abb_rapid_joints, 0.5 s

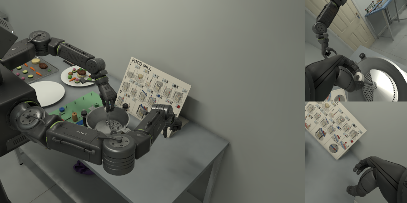R joints 113 78 -122 99 81 -44 20, 534 -419 212, 0 0 -100, 100 9 0, 40, tips 13 13 104, 20 65 105, 5 66 105, -8 34 55, -18 33 50. L joints 95 13 -101 90 115 -46 -34, 448 -119 224, 0 -2 -100, 17 98 -2, 20, tips 12 -21 105, 21 -53 106, 5 -54 106, -8 -36 47, -19 -35 42. Torso joints 841. Base. Camera -224 -929 1063, 62 50 -60, 66 -75 5
T_ROB_R: MoveAbsJ [113.1,78.5,-122.3,99.3,80.8,-44.1,20.2], vmax, fine, tool0;
T_ROB_R: g_MoveTo 40.0;
T_ROB_R: Set_thumb [12.8,13.0,104.2];
T_ROB_R: Set_index [20.2,65.3,105.2];
T_ROB_R: Set_middle [5.0,66.0,105.4];
T_ROB_R: Set_ring [-8.3,34.0,55.5];
T_ROB_R: Set_little [-18.3,33.2,49.7];
T_ROB_L: MoveAbsJ [95.3,13.2,-100.7,90.0,115.2,-46.3,-33.6], vmax, fine, tool0;
T_ROB_L: g_MoveTo 19.7;
T_ROB_L: Set_thumb [12.5,-21.4,104.7];
T_ROB_L: Set_index [20.5,-52.8,105.8];
T_ROB_L: Set_middle [4.7,-54.5,105.5];
T_ROB_L: Set_ring [-8.3,-35.7,47.0];
T_ROB_L: Set_little [-18.6,-35.4,42.4];
Set_torso [841.3];
Set_base [0.0,0.0,0.0];

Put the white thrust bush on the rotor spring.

T_ROB_R: g_MoveTo 40.3;
T_ROB_R: Set_thumb [12.9,12.8,104.2];
T_ROB_R: Set_middle [4.9,66.0,105.4];
T_ROB_R: Set_ring [-8.3,34.0,55.6];
T_ROB_R: Set_little [-18.2,33.2,49.8];
T_ROB_L: MoveAbsJ [93.8,13.1,-101.4,89.8,114.0,-45.2,-33.9], vmax, fine, tool0;
T_ROB_L: g_MoveTo 5.0;
T_ROB_L: Set_thumb [14.2,-34.7,101.2];
T_ROB_L: Set_index [19.2,-46.3,103.9];
T_ROB_L: Set_middle [4.6,-48.1,103.3];
T_ROB_L: Set_ring [-8.4,-35.3,47.3];
T_ROB_L: Set_little [-18.2,-34.9,42.6];
Set_base [0.0,-0.1,0.0];
